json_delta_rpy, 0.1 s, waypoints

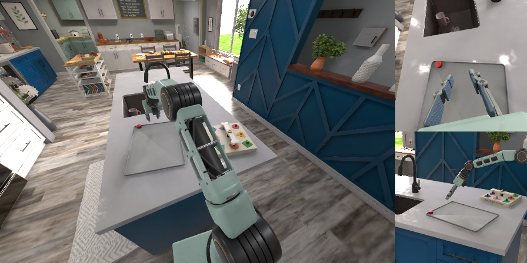R 790 201 122, 50 14 -85, 27 -96 0, 48. Base. Head -16 41. Camera 1 112 629, 73 -20 -65, -27 -96 0

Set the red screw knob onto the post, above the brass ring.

{"arm": {"position": {"x": 22.9, "y": 44.5, "z": -13.0}, "rotation": {"roll": 0.6, "pitch": -3.3, "yaw": 2.0}}, "base": {"forward": 0.1, "left": 0.5, "turn_left": 0.0}, "head": {"pan": 0.3, "tilt": 0.1}}
